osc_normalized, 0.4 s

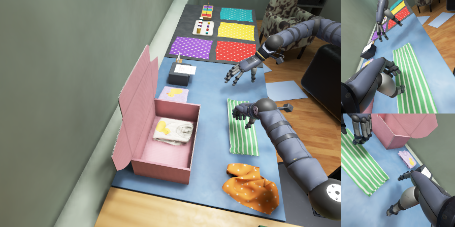R 494 -267 896, 0 0 -100, 92 38 0, 96, tips 15 -7 125, 21 101 125, 4 136 116, -15 132 110, -33 114 94. L 490 -8 874, 0 0 -100, -29 96 0, 36, tips 15 -21 124, 21 -72 125, 4 -73 125, -13 -73 122, -27 -75 110. Base. Camera 688 649 1588, 14 -66 -73, -98 -19 -1

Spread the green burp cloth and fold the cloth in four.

[-0.048, -0.128, 0.035, 0.000, -0.003, 0.053, -1.00, 0.000, 0.000, 0.000, 0.000, 0.000, 0.000, 0.000, 0.000, 0.000, 0.000, 0.000, 0.000, 0.000, 0.000, 0.000, -0.026, -0.242, -0.067, -0.014, -0.005, -0.340, 0.25, 0.000, 0.000, 0.000, 0.000, 0.000, 0.000, 0.000, 0.000, 0.000, 0.000, 0.000, 0.000, 0.000, 0.000, 0.000, 0.000, 0.000, 0.000]
